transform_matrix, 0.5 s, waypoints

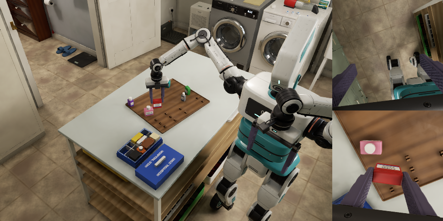R 227 -650 147, -1 0 -100, -85 52 1, 56. L 412 156 483, 0 0 -100, 0 -100 0, 128. Base. Camera 1109 378 1259, -51 -55 -66, -74 67 1
right matrix: -0.524 -0.852 -0.008 0.227 -0.852 0.524 0.001 -0.650 0.003 0.008 -1.000 0.147; gripper: 0.056
left matrix: 1.000 0.001 0.001 0.412 0.001 -1.000 0.000 0.156 0.001 0.000 -1.000 0.483; gripper: 0.128
base: 0.000 0.000 0.000

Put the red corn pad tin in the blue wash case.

right matrix: -0.144 -0.990 -0.001 0.411 -0.990 0.144 0.004 -0.569 -0.004 0.001 -1.000 0.148; gripper: 0.046
left matrix: 1.000 0.001 0.000 0.412 0.001 -1.000 -0.001 0.156 0.000 0.001 -1.000 0.483
